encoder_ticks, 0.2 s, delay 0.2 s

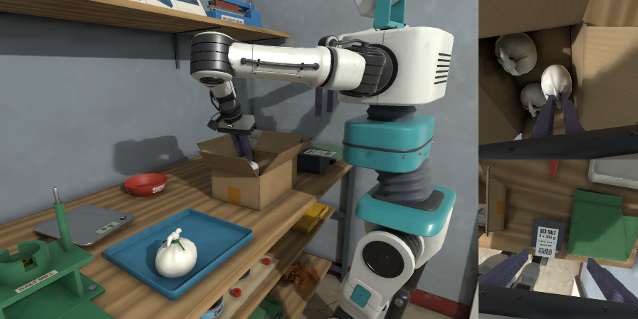R joints 138 55 -125 123 -65 82 51, 361 -241 243, 1 0 -100, 13 -99 0, 128. L joints 102 55 -114 109 108 -53 -36, 449 153 120, 6 -44 -90, 99 14 0, 16. Torso joints 395. Base. Camera -202 899 400, 65 -71 -28, -74 -67 -3
3618,2674,627,3450,1306,2981,2623,128,3204,2670,757,3288,3275,1449,1633,16,395,0,0,2048

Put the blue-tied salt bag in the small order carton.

3620,2675,628,3450,1309,2984,2623,128,3173,2651,716,3268,3260,1503,1596,48,394,0,0,2048
